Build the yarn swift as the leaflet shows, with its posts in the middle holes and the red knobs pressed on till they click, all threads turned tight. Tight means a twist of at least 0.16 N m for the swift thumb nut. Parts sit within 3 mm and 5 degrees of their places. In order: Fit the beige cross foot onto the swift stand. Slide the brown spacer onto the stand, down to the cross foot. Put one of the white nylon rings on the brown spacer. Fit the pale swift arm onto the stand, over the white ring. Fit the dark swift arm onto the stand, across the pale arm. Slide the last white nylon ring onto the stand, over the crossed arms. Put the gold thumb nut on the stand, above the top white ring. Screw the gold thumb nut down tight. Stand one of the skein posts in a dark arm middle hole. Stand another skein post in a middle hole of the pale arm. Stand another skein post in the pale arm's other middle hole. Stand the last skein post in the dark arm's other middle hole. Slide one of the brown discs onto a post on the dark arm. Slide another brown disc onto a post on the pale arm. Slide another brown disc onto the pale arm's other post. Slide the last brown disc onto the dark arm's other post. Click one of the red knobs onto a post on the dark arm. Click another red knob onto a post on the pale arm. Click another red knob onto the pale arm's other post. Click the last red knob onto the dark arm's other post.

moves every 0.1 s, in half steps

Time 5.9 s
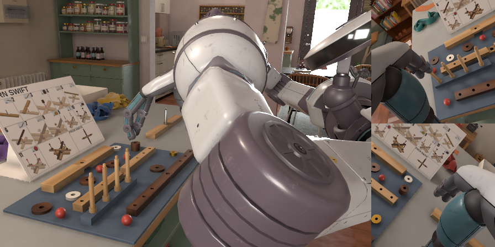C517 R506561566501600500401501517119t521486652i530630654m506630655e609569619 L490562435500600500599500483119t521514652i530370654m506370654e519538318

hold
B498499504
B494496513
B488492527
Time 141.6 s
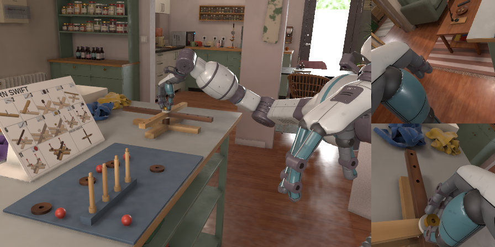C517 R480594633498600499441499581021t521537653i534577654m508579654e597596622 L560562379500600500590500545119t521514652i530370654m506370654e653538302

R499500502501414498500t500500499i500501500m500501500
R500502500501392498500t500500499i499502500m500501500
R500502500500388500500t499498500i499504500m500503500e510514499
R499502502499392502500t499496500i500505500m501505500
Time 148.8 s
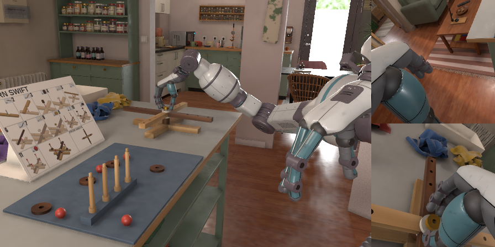C517 R480594633498600499420499560036t520530653i534586654m509587654e598603620 L560562379500600500590500545119t521514652i530370654m506370654e653538302

R500498500m500498500
hold
hold
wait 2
R500488496
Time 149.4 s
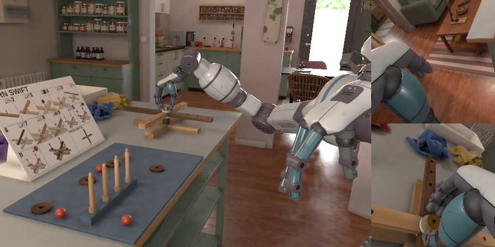C517 R480594633498600499420499560034t521531653i533586654m509585654e598603620 L560562379500600500590500545119t521514652i530370654m506370654e653538302

R500472488
R496462473
R493466458
R494478460
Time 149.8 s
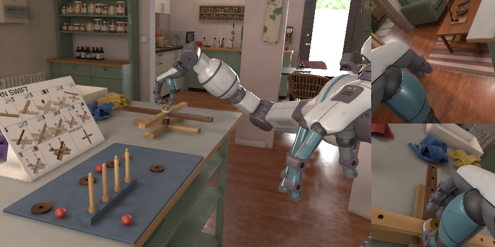C517 R479587627498600499420499560034t521531653i533586654m509585654e595600620 L560562379500600500590500545119t521514652i530370654m506370654e653538302

R497490480
hold
R502500501
hold
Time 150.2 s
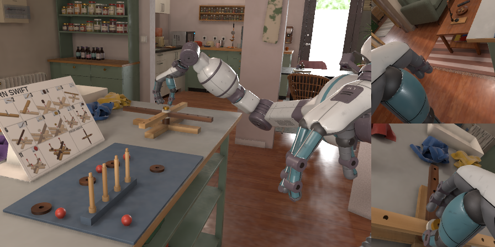C517 R479586625498600499420499560034t521531653i533586654m509585654e594599620 L560562379500600500590500545119t521514652i530370654m506370654e653538302

Rt501498501i500503501m500499499
Rt500488502i498514503m499488493
Rt500473502i494527502m498477472
Rt500464500i493532500m499472451
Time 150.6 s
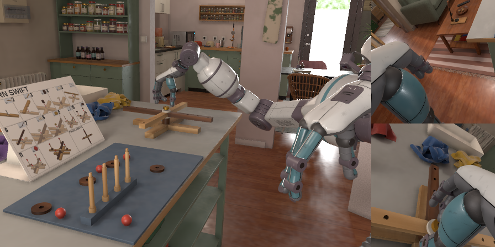C517 R479586625498600499420499560054t521512655i530607657m507565634e594599620 L560562379500600500590500545119t521514652i530370654m506370654e653538302

Rt501471498i493529496m500483452
Rt501481497i494516496m501495471
Rm501499488
Rt500496499i497502499m501500496
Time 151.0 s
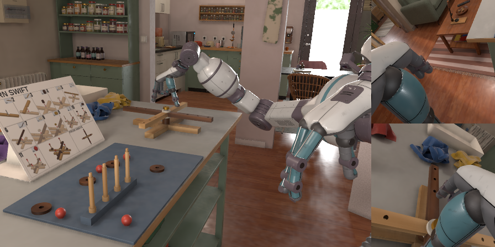C517 R479586625498600499420499560084t522487652i522629653m508554594e594599620 L560562379500600500590500545119t521514652i530370654m506370654e653538302

Rt500501501i499500500
R496500482t499505501i499496501m500500499
R494498453t500509502i500493502
R490496422500498500500t500511501i500491501
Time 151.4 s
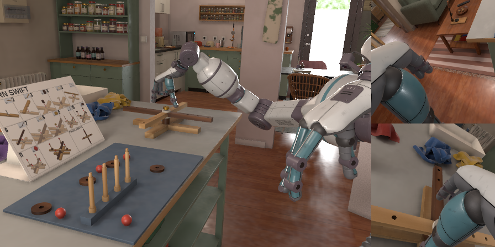C517 R478586619498600499420499560076t521493653i522624654m509554593e593599620 L560562379500600500590500545119t521514652i530370654m506370654e653538302

R488496400500496500500t500511500i500490500e486478501
R487496390500492500500i500490500
R489498387502488501500i500490500
R488498389502486501500t500502498i500490500
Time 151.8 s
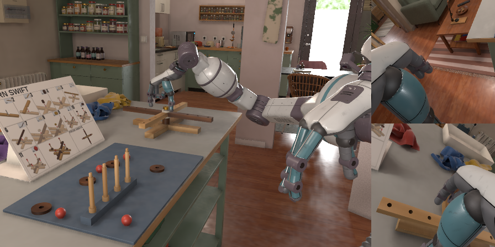C517 R476586597498600501417497555059t522503653i522610655m508554593e589594620 L560562379500600500590500545119t521514652i530370654m506370654e653538302

R486498388499484502500t500505500i500489495
R486494388499484502500t500508500i501490489
R488496389499484502500t500509498i502491485
R488496389499484502500t501510492i503492486
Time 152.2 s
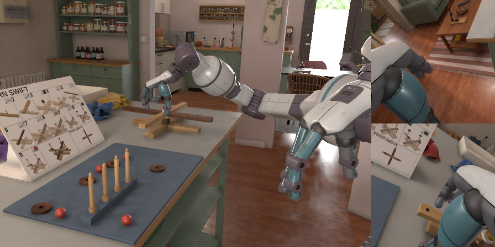C517 R473585574497600501411496546042t522512652i523595641m508554593e584587619 L560562379500600500590500545119t521514652i530370654m506370654e653538302

R486496388499484502500t502511484i502491492
R486496388499484502500t502510483i501491497
R486496388499484502500t501508488i501490499
R488496389499484502500t500508495i501494500
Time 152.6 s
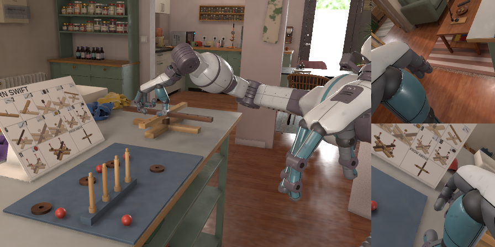C517 R470585551496600502407495536023t524525634i526583635m508554593e576575618 L560562379500600500590500545119t521514652i530370654m506370654e653538302

R488496389499484502500t500509499i501495500
R486496388499484502500i500497500
R485496389499484502500t500506500
R486494388499484502500t500502500e451422464
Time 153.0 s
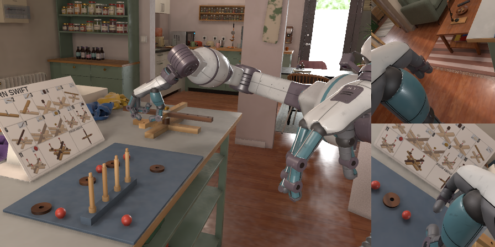C517 R467584529495600502403495525012t524534634i526580635m508554593e566558613 L560562379500600500590500545119t521514652i530370654m506370654e653538302

R486494388498484504500t500502499i500499500
R486496388498482504500t500503499
R486496388498482504500t500500499i500498499
R486496388499484502500t501504499i501495498m500500497
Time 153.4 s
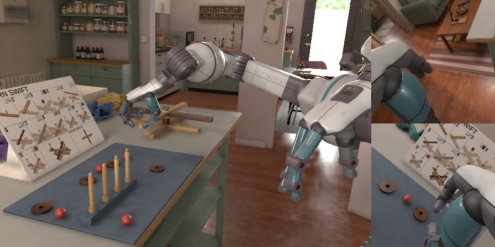C517 R465584506493600501401493514010t524536633i526578635m508554593e556542603 L560562379500600500590500545119t521514652i530370654m506370654e652538302

R486494388499486502500t500501500i500501500m500500501
R485494389498486504500t500502500i500498500m500500499
R486496392498488504500t500500501i500502501m500500502
R488506409e458462436
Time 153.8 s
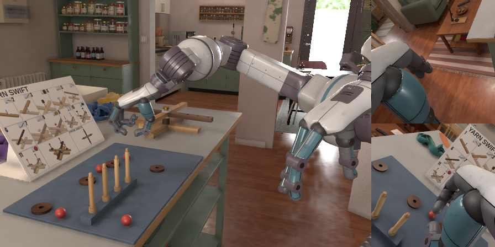C517 R462583484492600501400492505007t524538633i527577635m509554592e546528589 L560562379500600500590500545119t521514652i530370654m506370654e652538302

R490516431m500500501
R494520460497498501500
R497510485
hold
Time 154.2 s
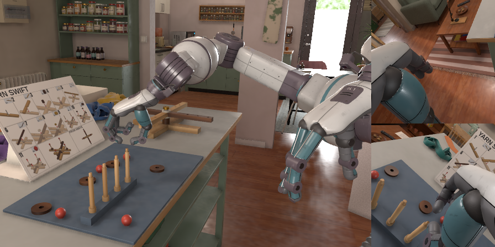C517 R461586476492600500400492504008t524538634i527578635m509554593e541525581 L560562379500600500590500545119t521514652i530370654m506370654e653538302

hold
R500502500
R500516496
R501534494
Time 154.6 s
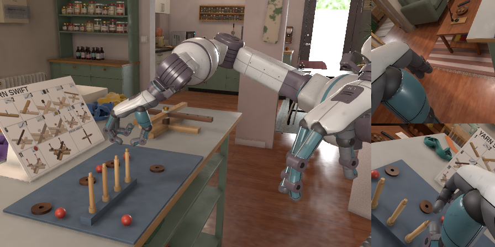C517 R461588476492600500400492504008t524538634i527578635m509554593e541526581 L560562379500600500590500545119t521514652i530370654m506370654e653538302

R500546496
R500548500t500502500i500498500
R500540500t500505500i500495500
R500528500t500505500
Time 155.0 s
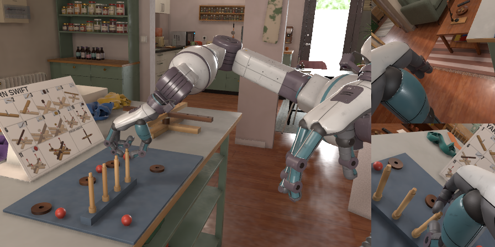C517 R461597476492600500400492504003t524541634i527575635m509554593e539528581 L560562379500600500590500545119t521514652i530370654m506370654e653538302

R500514500t500504500i501495500
Rt500503500i501495500
Rt500499500i500498500
R500500500t500500499i500499499m500500499
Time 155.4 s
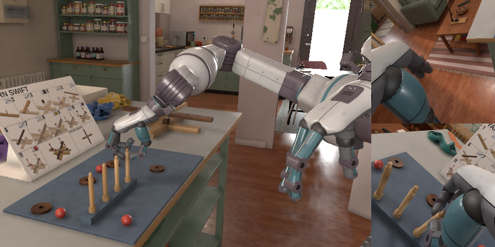C517 R461598476492600500400492504000t524542634i527572636m509554593e539528581 L560562379500600500590500545119t521514652i530370654m506370654e653538302

Rt500503498i500497498m500500496
Rt501506497i501496497
R500496500m500500496
R500482500t501506498i501495498m500500496
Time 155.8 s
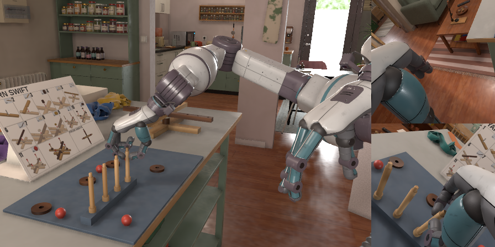C517 R461598476492600500400492504000t525544632i527571634m509554588e539528581 L560562379500600500590500545119t521514652i530370654m506370654e653538302

R501464503m500500496
R498448520m500500496
R495442543m500500496
R491450575500502500500e536528556
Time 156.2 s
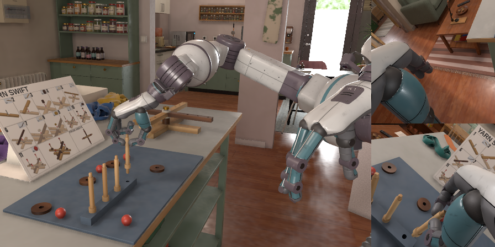C517 R461588481492600500400492504000t525544633i527571635m509554583e542527584 L560562379500600500590500545119t521514652i530370654m506370654e653538302

R490466602501504498500m500500496
R487482616501506498500
R488488619500508500500
R487490616500510500500m500501498
